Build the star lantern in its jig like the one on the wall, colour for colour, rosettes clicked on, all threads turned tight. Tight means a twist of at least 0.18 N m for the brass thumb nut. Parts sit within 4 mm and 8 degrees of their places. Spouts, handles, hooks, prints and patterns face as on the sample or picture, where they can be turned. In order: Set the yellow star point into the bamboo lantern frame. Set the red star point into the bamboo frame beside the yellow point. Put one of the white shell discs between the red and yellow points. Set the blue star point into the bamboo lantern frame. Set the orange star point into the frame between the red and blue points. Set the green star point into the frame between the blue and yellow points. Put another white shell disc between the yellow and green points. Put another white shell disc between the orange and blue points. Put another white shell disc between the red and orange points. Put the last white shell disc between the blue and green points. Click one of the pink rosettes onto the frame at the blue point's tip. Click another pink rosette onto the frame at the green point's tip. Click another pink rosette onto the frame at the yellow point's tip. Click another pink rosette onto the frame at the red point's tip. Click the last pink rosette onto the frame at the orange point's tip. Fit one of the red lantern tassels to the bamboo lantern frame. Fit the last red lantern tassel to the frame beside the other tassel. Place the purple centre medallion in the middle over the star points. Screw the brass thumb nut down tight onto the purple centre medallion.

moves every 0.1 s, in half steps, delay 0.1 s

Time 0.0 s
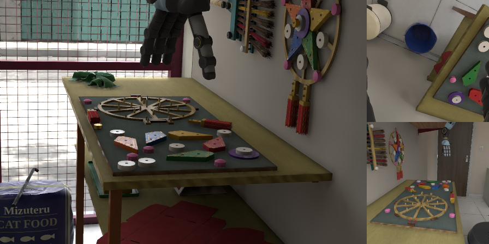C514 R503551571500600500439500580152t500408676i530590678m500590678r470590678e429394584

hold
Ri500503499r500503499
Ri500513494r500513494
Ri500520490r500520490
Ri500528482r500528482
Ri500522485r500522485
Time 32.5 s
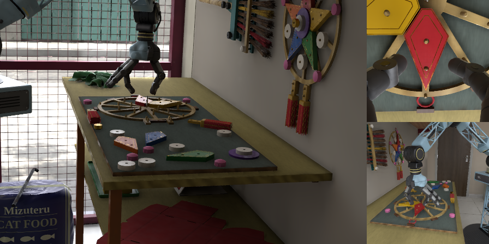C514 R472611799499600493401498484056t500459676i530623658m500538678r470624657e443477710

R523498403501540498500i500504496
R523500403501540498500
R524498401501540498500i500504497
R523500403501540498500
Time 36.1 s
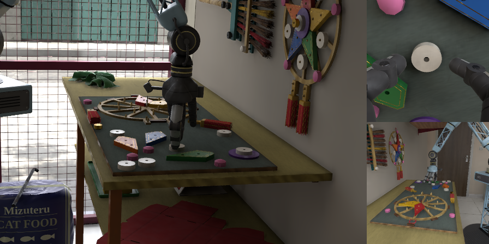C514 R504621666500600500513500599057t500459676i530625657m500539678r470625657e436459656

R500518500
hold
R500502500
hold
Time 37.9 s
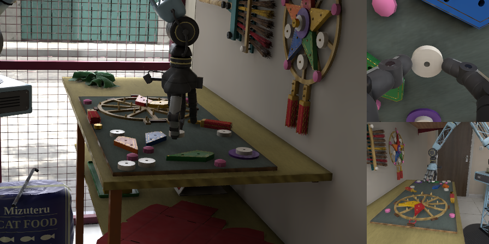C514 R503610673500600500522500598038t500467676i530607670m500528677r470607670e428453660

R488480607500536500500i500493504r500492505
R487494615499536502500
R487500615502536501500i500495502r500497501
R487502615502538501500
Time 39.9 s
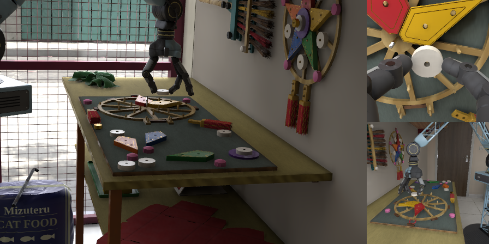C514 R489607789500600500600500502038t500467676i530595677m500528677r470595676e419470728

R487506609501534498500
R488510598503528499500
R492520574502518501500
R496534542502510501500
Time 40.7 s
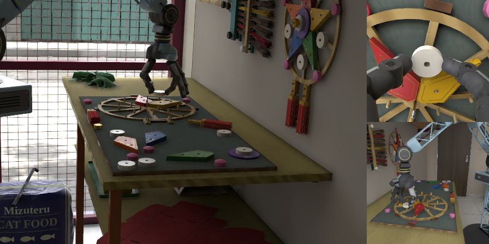C514 R487614811500600500598500480038t500467676i530595677m500528677r470595676e417482743

hold
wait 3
R501498498
hold
hold
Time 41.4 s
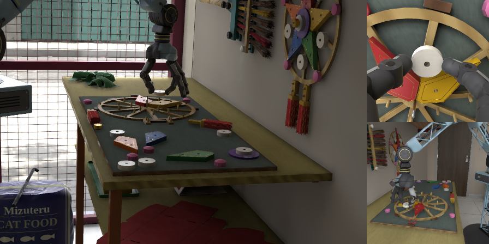C514 R487614811500600500598500480038t500467676i530595677m500528677r470595676e417482743

R500500500
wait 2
R500506500
R498512499
R498514499501500503500
R500512500
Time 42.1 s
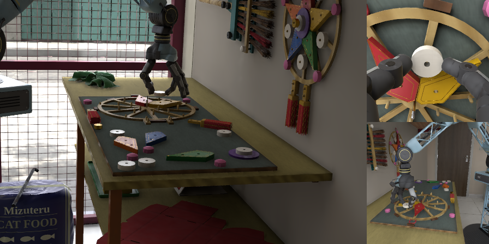C514 R487615811500600500598500480038t500467676i530595677m500528677r470595676e418483743

R500514500
R500518500
R498520499
R501520498
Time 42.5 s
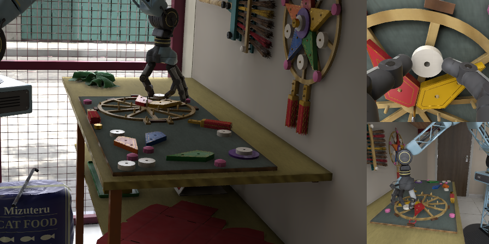C514 R487618811499600501598501480038t500467676i530595677m500528677r470595676e419484744

R500514500
hold
hold
hold
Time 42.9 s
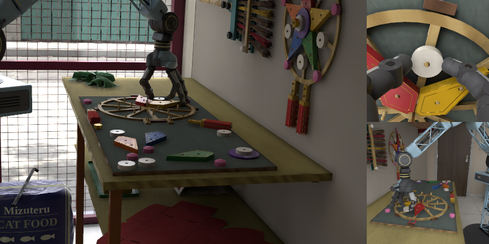C514 R487621811499600501598501480039t500467676i530595677m500529677r470594676e420485744

Rt500510498m500487496r500499500
Rt500503499m500495499r500499500
Rt500499500m500501500r500501500
Rr500501500
Rt500499500
Rt500499500m500501500
Rt500497500m500502500
Rt500495500m500504500
Rt500496500
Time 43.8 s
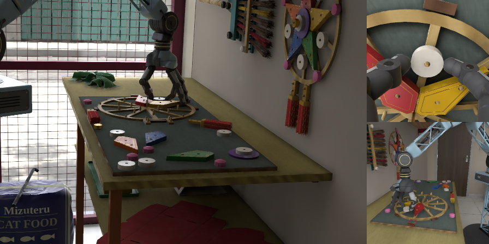C514 R487621811499600501598501480044t500464676i530595677m500532677r470596676e419485744

Rt500498500i500515492m500504500r500514492
R500496500t500502500i500519489m500501500r500517490
R500478500t500502500i500519489r500517490
R499456493i500516489r500516489
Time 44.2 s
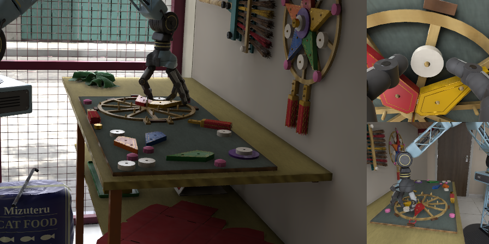C514 R487620811499600501598501480050t500462676i530609669m500535678r470608669e419484744

R498442462i500512491r500513490
R499444425
R501462397i500505496r500504496
R500482385r500504496
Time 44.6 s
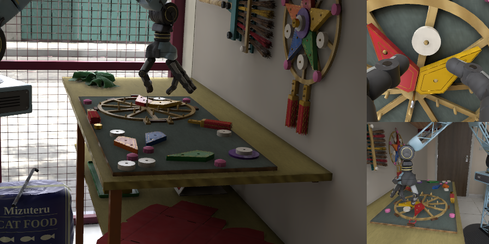C514 R487610801500600501598501479048t500463676i530622659m500535678r470621660e416473735

R498498380498502499500
R498498380
R498498380
R499498383
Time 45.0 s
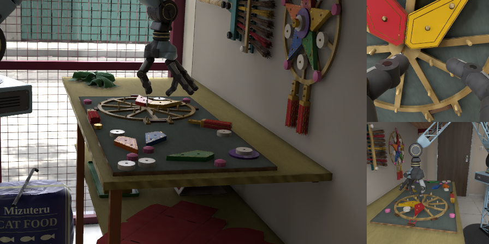C514 R486609777500600501598500479048t500463676i530624657m500535678r470621660e415464723

R500500381
R497500382
R498500380
R500500381
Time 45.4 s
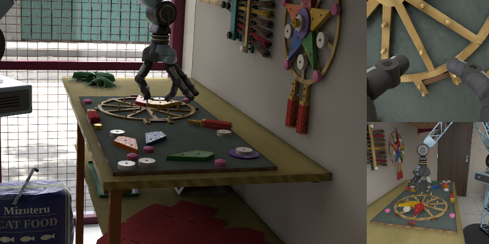C514 R486609753500600501598500479048t500463676i530624657m500535678r470621660e415457711

R500498381
R497500382497502501500
R497498382
R497500382500502500500
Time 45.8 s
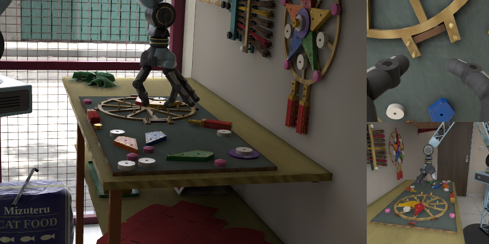C514 R486609729500600501598500478048t500463676i530624657m500535678r470621660e414452699

R500500381500502500500
R500500381
R499500383
R497500382
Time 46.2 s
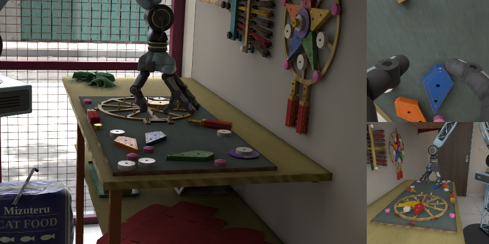C514 R486609705500600501597500477048t500463676i530624657m500535678r470621660e415449688

R498506385
R498516394
R498530422
R499536453
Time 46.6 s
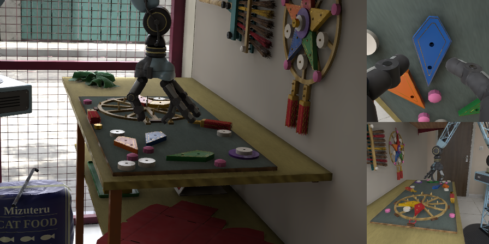C514 R485611682500600501597500477048t500463676i530624657m500535678r470621660e418449680

R500526480
hold
hold
R499500502
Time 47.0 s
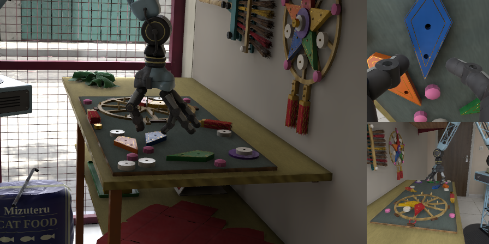C514 R486615678500600501597500477048t500463676i530624657m500535678r470621660e420450679

hold
hold
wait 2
R497500501
hold
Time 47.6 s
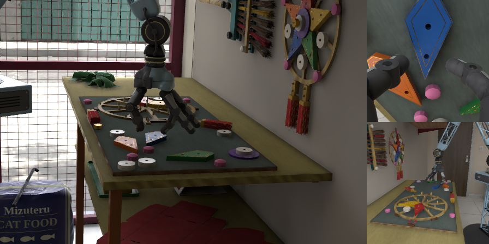C514 R485615678500600501597500477048t500463676i530624657m500535678r470621660e420450679

hold
hold
R500512500
R501524498
R501532498
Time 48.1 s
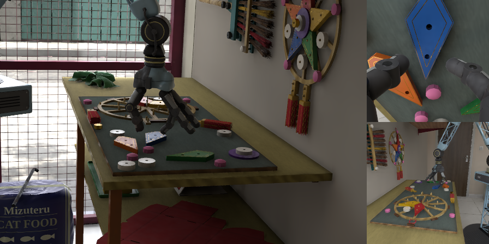C514 R485617678500600500597500477048t500463676i530624657m500535678r470621660e422451680

R501528498
R500524500
R499518502
hold
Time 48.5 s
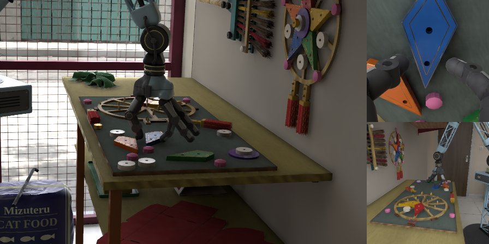C514 R485622678500600500597500477048t500463676i530624657m500535678r470621660e427454680

hold
R500502500
Rt500501500r500504496
Rt500505500m500496500
Rt500508500m500492500
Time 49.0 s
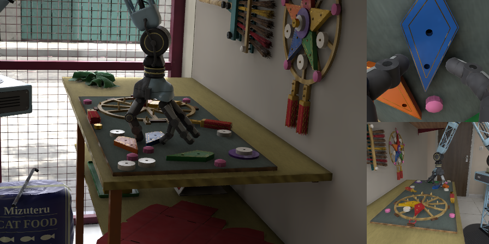C514 R485623678500600501597500477048t500463676i530624657m500535678r470621660e427454680

Rt500512500m500489500r500504496
Rt500512500m500489501
Rt500505499i500499501m500495499r500504497
Rt500513496i500496504m500483494r500501499
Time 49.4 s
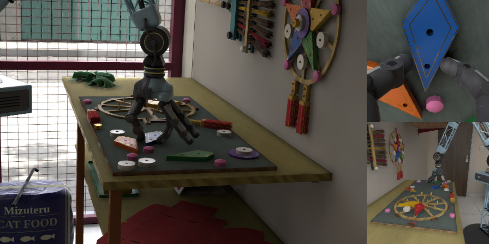C514 R485622678500600501597501477031t500470676i530624657m500525678r470620661e427454680

Rt500520493i500493506m500473488r500497503
R502498501t500522492i500491507m500471488r500492506
R502482501t500522492i500490507r500492506
R500460504t500519494i500493505m500474490r500492506
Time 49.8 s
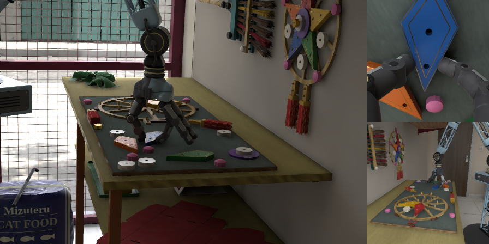C514 R485622678500600501597500477027t500472675i530614666m500523677r470616664e426453680

R494434523499502497500t500513496i500497502m500482494r500492505
R489424548500504500500t500509497m500487496r500492505
R485440577500506500500t500510497i500502499m500485495r500492505
R481466595t500512496m500481493r500492505
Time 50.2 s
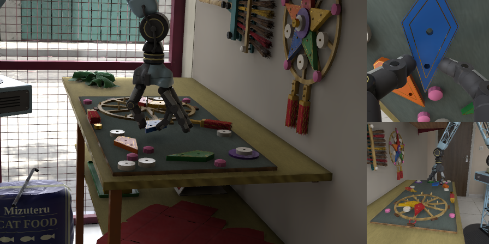C514 R484610685501600501597499476028t500472675i530605672m500524678r470607670e413447682

R477486608500504500500t500514496m500478492r500492504
R475494612500504500500t500516495m500475490r500495502
R478500611500506500500t500518494m500472489r500497501
R478502611t500520493m500469487r500496502
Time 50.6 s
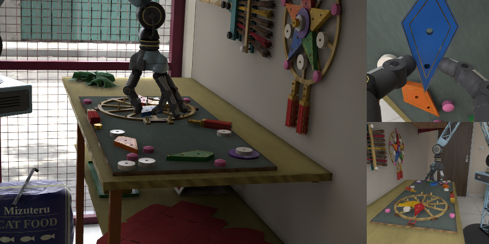C514 R479607706501600500596499472028t500473675i530608671m500524678r470598675e408447691

R478500611502504501500
R476500610502506501500
R478500611502506501500m500470487
R476500610500504500500
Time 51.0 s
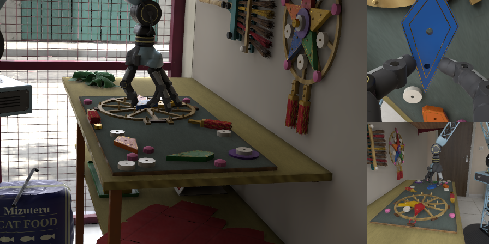C514 R474607729501600500595499468027t500473675i530608670m500523677r470595676e406449701

R476500610500504500500
R477502608502506501500e494516541
R478508600t500518494m500473489r500499500
R483514585503504499500t500519493m500471487
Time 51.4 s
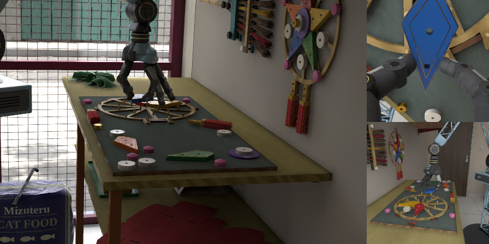C514 R469607751500600500594500465027t500473675i530608670m500523677r470595677e404453711

R487526556t500520493m500470487
R494536528t500515495i500499500m500477491
R499526506t500512496m500482493r500499500
R500510500t500510497i500499501m500485495
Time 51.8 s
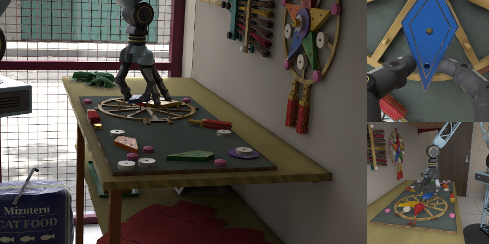C514 R467613761500600500593500464027t500473675i530607671m500523677r470594677e406456717

Ri500495503
Rt500508498i500495503m500486495r500501500
Ri500498501
R500502500503500499500i500499500
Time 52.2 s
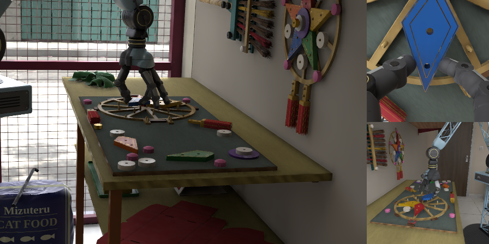C514 R467613761501600501593500464028t500472676i530602673m500524678r470593677e406456717

R499508502507498494500
R499514502508498493500t500509497i500498501
R498514499507498494500t500510497i500497502m500485495r500501500
R500514500t500509497i500496502m500486495
